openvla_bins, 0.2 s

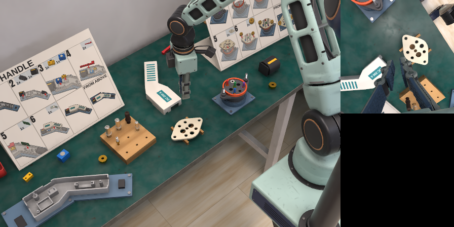R 47 -74 1346, 5 65 76, 24 73 -64, 16. Base. Camera 1116, -4 -65 -76

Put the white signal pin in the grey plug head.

95 145 119 128 129 128 38 128 128 128
